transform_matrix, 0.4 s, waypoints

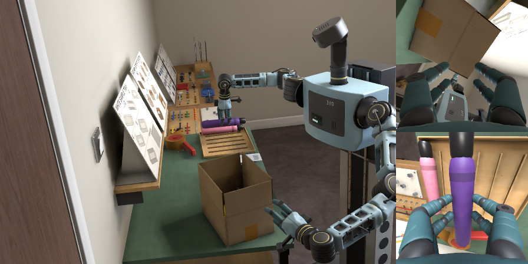R 176 -697 923, -1 -20 -98, 34 92 -19, 31, tips 19 -23 130, 19 24 130, -19 24 131, -19 -23 130. L 516 215 954, -2 -100 0, 50 -1 87, 44, tips 18 30 131, 19 -30 131, -19 -30 131, -19 30 131. Base. Camera 1245 1256 1756, -39 -84 -37, -88 46 -11
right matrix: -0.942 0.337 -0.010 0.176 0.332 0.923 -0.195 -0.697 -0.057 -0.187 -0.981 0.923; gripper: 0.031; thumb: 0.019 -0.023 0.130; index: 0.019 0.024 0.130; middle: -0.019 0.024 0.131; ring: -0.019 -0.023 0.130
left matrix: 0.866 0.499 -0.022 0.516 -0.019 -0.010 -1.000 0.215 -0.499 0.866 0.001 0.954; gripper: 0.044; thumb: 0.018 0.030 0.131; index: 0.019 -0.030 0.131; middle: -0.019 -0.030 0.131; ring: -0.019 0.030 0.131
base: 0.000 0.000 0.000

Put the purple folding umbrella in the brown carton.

right matrix: -0.967 -0.105 0.232 0.249 -0.120 0.992 -0.050 -0.556 -0.225 -0.076 -0.971 0.984; gripper: 0.016; thumb: 0.019 -0.004 0.123; index: 0.019 -0.006 0.117; middle: -0.019 -0.007 0.116; ring: -0.019 0.007 0.117
left matrix: 0.867 0.498 -0.022 0.516 -0.019 -0.010 -1.000 0.215 -0.498 0.867 0.000 0.954; thumb: 0.018 0.031 0.132; index: 0.019 -0.031 0.131
